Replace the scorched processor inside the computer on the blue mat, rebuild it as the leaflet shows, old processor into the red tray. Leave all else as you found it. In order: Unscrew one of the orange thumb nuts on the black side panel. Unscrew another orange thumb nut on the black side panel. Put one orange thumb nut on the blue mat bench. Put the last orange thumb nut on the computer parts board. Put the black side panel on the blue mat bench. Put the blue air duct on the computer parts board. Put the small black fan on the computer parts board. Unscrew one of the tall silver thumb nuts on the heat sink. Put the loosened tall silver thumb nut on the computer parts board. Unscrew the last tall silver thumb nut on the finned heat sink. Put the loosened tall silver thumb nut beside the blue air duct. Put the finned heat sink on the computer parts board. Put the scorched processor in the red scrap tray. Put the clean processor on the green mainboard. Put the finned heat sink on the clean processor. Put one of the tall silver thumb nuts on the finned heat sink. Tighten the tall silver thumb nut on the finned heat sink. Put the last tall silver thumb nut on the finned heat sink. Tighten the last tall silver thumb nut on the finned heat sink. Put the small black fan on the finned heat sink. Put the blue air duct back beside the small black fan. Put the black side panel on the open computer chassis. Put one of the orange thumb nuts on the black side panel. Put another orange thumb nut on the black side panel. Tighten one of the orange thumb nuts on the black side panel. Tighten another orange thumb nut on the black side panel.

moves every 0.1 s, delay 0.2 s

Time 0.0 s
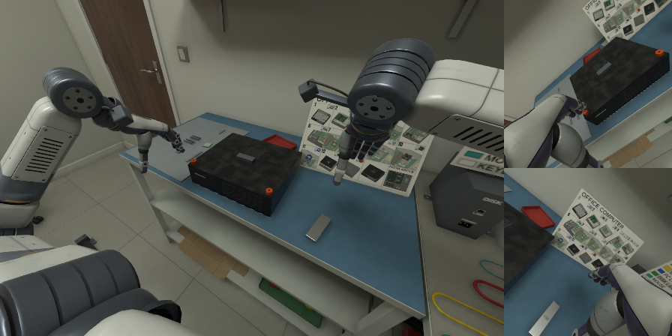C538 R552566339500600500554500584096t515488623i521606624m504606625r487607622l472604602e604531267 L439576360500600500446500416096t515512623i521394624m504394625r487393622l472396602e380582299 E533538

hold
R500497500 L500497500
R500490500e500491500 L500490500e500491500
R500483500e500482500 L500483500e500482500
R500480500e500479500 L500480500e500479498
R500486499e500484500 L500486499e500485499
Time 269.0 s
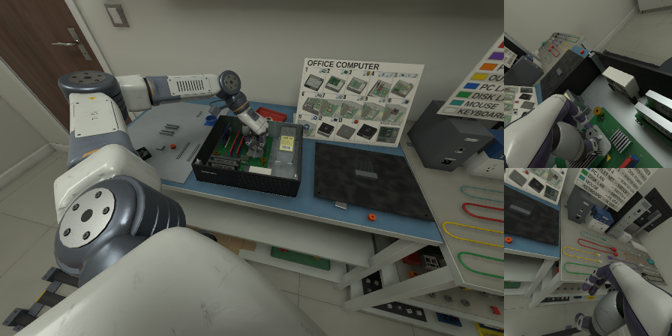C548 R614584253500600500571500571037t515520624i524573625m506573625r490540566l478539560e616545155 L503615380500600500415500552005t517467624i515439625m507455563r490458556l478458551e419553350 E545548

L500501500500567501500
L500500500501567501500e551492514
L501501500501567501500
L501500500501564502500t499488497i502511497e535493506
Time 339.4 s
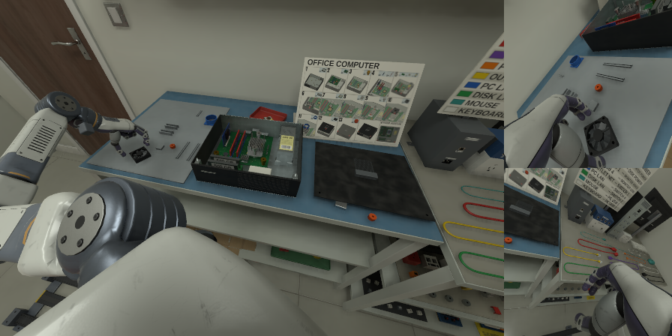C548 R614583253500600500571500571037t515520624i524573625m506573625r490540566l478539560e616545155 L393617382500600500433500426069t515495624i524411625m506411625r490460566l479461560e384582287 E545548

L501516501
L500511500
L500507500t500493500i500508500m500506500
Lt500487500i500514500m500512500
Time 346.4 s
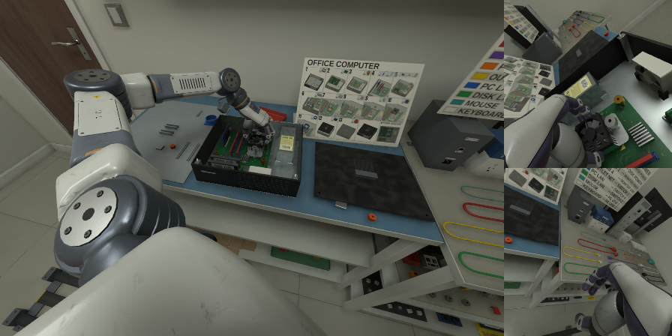C548 R614584253500600500571500571037t515520624i524573625m506573625r490540566l478539560e616545155 L505615391500600500402500520054t515488624i524420625m506419625r490457556l478458550e419553350 E545548

Lt500504500i500495500m500495500
Lt500507500i500492500m500492500r500502502l500501501
Lt500505500m500494500r500502506l501502505
Lr500502505l500502504
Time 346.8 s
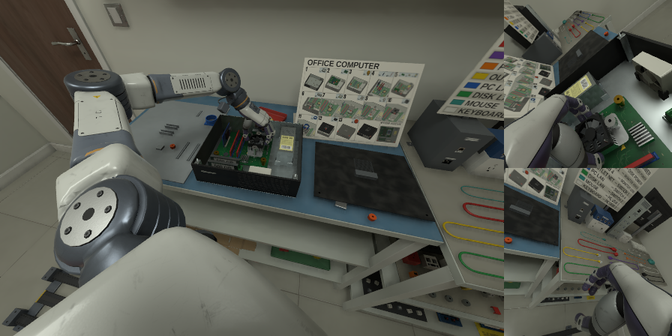C548 R614584253500600500571500571037t515520624i524573625m506573625r490540566l478539560e616545155 L505615391500600500402500520061t515492625i524416625m506415626r490457556l478458550e419553350 E545548

Li500499500r500498505l501501506
Lr500500505
Ll501500504
Lr500501503
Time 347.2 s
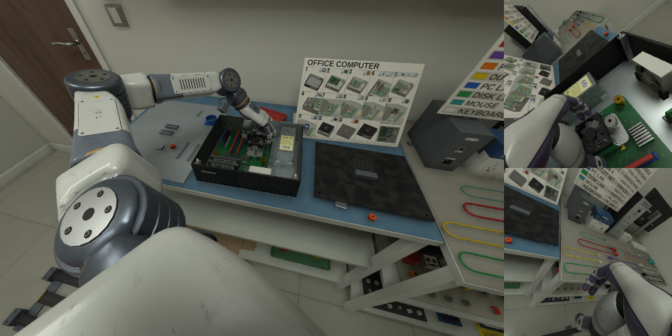C548 R614584253500600500571500571037t515520624i524573625m506573625r490540566l478539560e616545155 L505615391500600500402500520070t515496625i524411625m506411625r490459562l478461556e419553350 E545548

hold
hold
L500493500t500499500i500501500m500501500
L500484500t500494500i500503500m500503499r500500499
L500470500t500498500i500502500m500502500r500500501
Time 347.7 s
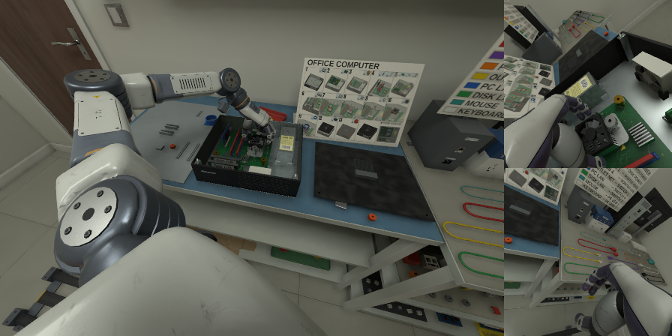C548 R614584253500600500571500571037t515520624i524573625m506573625r490540566l478539560e616545155 L505615391500600500402500520070t515496624i524411625m506411625r490459566l479461559e419553350 E545548

L497462502500498500500t500496500i500502500m500502500r500501500
L488462511500489500500t500501500i499500500m500500501r500500501
L475469523500478500500i499500500
L462482535500467500500i500499500
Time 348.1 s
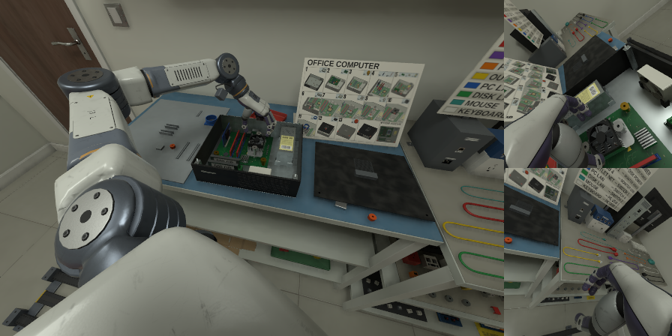C548 R614584253500600500571500571037t515520624i524573625m506573625r490540566l478539560e616545155 L504603391500600500402500518064t515492625i524413625m506413625r490460566l479461559e418552349 E545548

L455493542500461500500i501500500
L451499547500457500500m500500499
L450501547500456500500
L451501547500457500500
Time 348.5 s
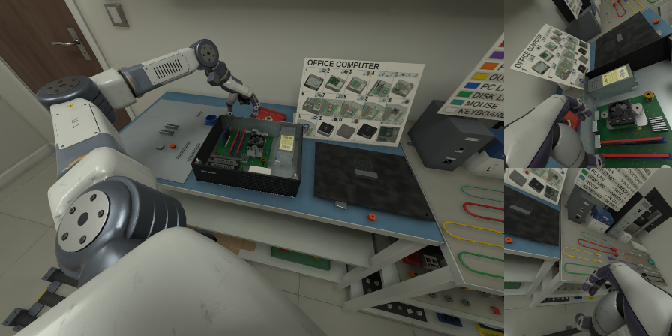C548 R614584253500600500571500571037t515520624i524573625m506573625r490540566l478539560e616546155 L489596405500600500404500473066t515493625i524413625m506413626r490460566l479460559e410554344 E545548

L450501547500456500500
L451500547501457501500
L452502546501457501500
L459510541501463501500
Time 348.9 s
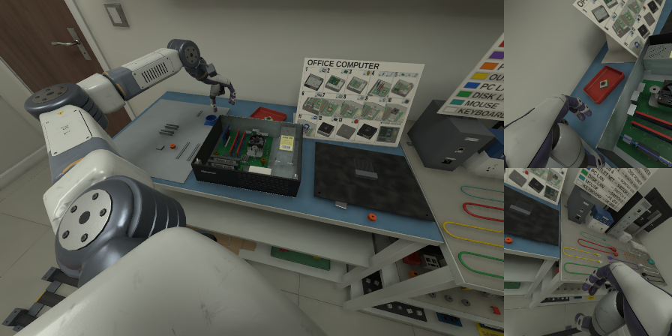C548 R614584253500600500571500571037t515520624i524573625m506573625r490540566l478539560e616545155 L470596424501600499436500423066t515493625i524413625m506413625r490460566l479460559e406557340 E545548

L466520533501470501500
L479530520500481501500
L491535509500491501500
L499538502
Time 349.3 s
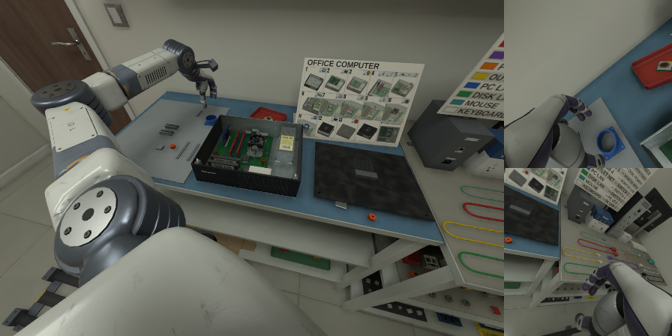C548 R614584253500600500571500571037t515520624i524573625m506573625r490540566l478539560e616545155 L454601439501600500478500402066t515493625i524413625m506413625r490460566l479460559e408556342 E545548

L500536501
L501524500
hold
hold
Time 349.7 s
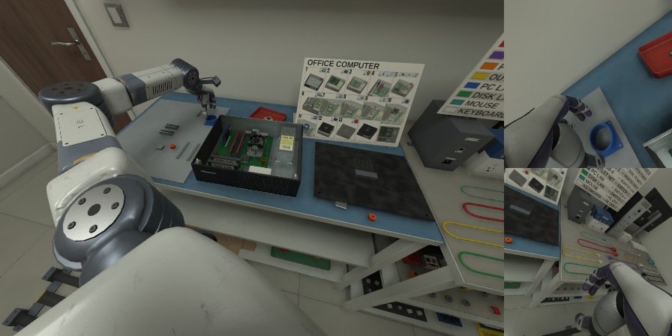C548 R614584253500600500571500571037t515520624i524573625m506573625r490540566l478539560e616545155 L453615440500600500482500402066t515493625i524413625m506413625r490460566l479460559e409556343 E545548

hold
hold
hold
L500512501
L500521501
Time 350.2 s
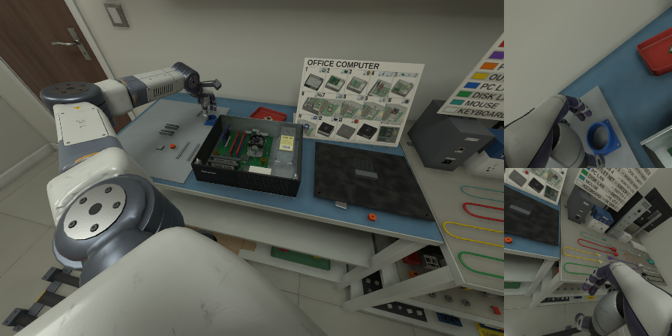C548 R614584254500600500571500571037t515520624i524573625m506573625r490540566l478539560e616545155 L453616440500600500482500402066t515493625i524413625m506413625r490460566l479460559e410557344 E545548

L500522500
L501513500t500495500i500506500m500506500
L500506500t500489500i500512500m500512500
Lt500489500i500512500m500512500
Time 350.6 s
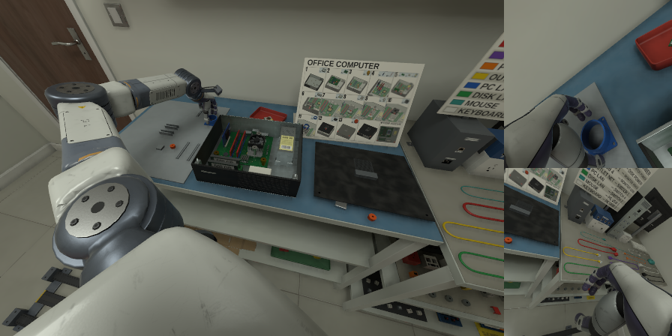C548 R614584253500600500571500571037t515520624i524573625m506573625r490540566l478539560e616545155 L453622440500600500482500402066t515493625i524413625m506413625r490460566l479460559e411557344 E545548

Lt500489500i500512500m500512500
Lt500501500i499500500m500499500
Lt501496499i499501499m500500499r500500499
Lt501490498i499502499m500501499r500500497l500500498
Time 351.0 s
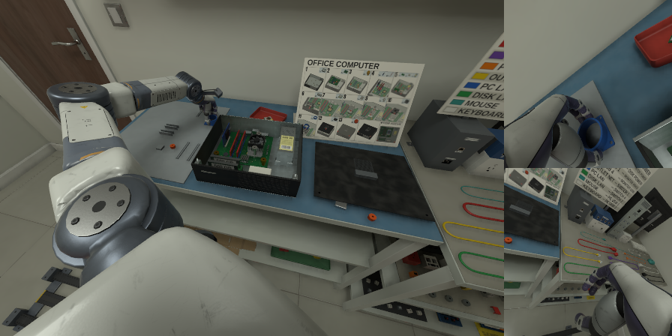C548 R614584254500600500571500571037t515520624i524573625m506573625r490540566l478539560e616545155 L453624440500600500482500402047t515486625i524424626m506424625r490460566l479460559e411557345 E545548

Lt501488498i500505499m500504499
Lm500505499r500500497l501500497
Lt500489499i499508499m500507499r500500497
Ll501499498
